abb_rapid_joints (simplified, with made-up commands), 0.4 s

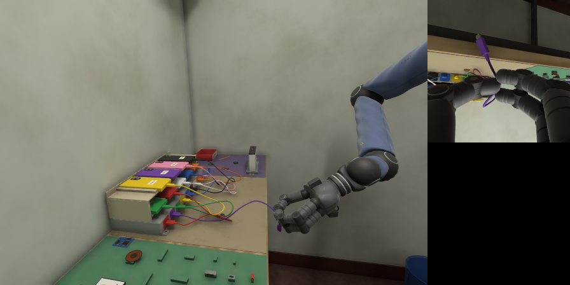R joints 51 47 -112 124 40 -45 -43, 614 -37 845, 75 45 -48, -52 86 1, 0, tips 0 -9 160, 15 5 161, -15 5 161. Torso joints 810. Base. Camera 495 499 1200, 49 -84 -23, -87 -49 -5
MoveAbsJ [50.5,47.2,-112.4,124.5,40.3,-44.5,-43.3], v10, fine, tool0;
g_MoveTo 0.0;
Set_thumb [0.0,-9.3,159.6];
Set_index [15.2,5.3,160.7];
Set_middle [-15.2,5.1,161.0];
Set_torso [810.4];
Set_base [0.0,0.0,0.0];

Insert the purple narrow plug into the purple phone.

MoveAbsJ [64.3,50.8,-111.1,130.2,5.4,-51.2,-16.9], v150, fine, tool0;
Set_thumb [0.0,-0.6,153.5];
Set_index [15.2,-2.0,156.6];
Set_middle [-15.2,-2.7,156.2];
